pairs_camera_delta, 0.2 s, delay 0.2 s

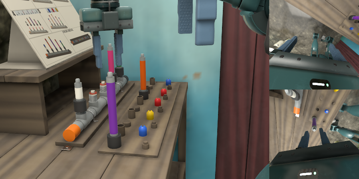R -60 -65 696, 4 96 29, 94 -14 32, 36. L 79 -80 400, 4 96 29, -2 -29 96, 110. Base. Camera 365, -4 -96 -29

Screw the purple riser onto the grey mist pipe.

R: position x=+1 y=+7 z=+1 rotation rx=+0.0 ry=-0.3 rz=+0.0 | L: position x=+0 y=+0 z=+0 | base forward=+0 left=+0 turn_left=+0.0
